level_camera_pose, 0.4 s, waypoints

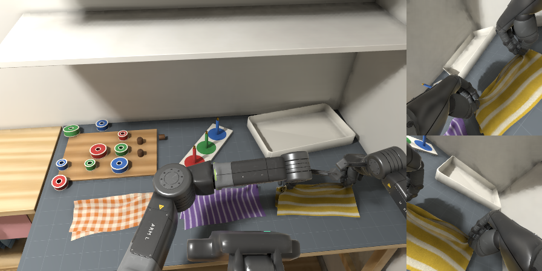R 450 800 682, 0 100 0, 0 0 100, 0, tips 16 39 123, 21 52 125, 4 50 125, -12 47 122, -27 49 109. L 270 799 664, 1 100 1, -20 1 -98, 0, tips 17 -44 122, 22 -59 125, 4 -54 124, -12 -52 121, -27 -70 109. Base. Camera 855, 0 67 74, 100 -1 0
R612700420500600500500500600000t500500500i500500500m500500500r500500500l500500500 L568700416501600501480501402000t500500500i500500500m500500500r500500500l500500500 B500500500

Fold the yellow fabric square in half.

R612705427500600500500500600000t500511496i499493497m500496498r500501500 L567705423t500494498i500507498m500502499
